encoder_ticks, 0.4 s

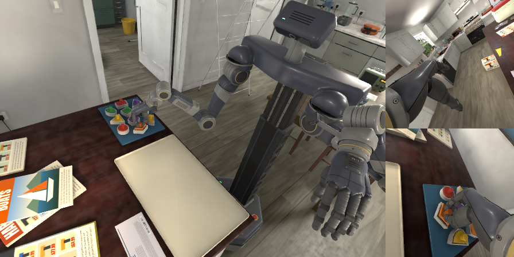R joints 19 26 6 100 -12 -90 12, 492 -412 62, 0 0 -100, 75 -66 0, 8, tips 15 34 124, 24 56 125, 6 58 125, -10 43 56, -22 42 51. L joints 75 93 -45 109 59 -90 43, 489 381 409, 40 15 -91, -85 -31 -42, 96, tips 15 12 123, 21 -106 124, 4 -106 125, -13 -107 122, -28 -104 102. Torso joints 657. Base. Camera 880 356 821, -53 -52 -67, -77 63 12
2268,2341,2113,3188,1913,1027,2187,8,15,34,124,24,56,125,6,58,125,-10,43,56,-22,42,51,2897,3111,1535,3284,2724,1022,2534,96,15,12,123,21,-106,124,4,-106,125,-13,-107,122,-28,-104,102,657,0,0,2048

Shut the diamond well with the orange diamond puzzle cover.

2268,2325,2114,3181,1914,1049,2192,0,16,47,120,23,48,122,6,52,122,-10,44,56,-21,41,51,2897,3110,1535,3284,2723,1022,2534,96,15,12,123,21,-106,124,4,-106,125,-13,-107,122,-28,-104,102,657,0,0,2048
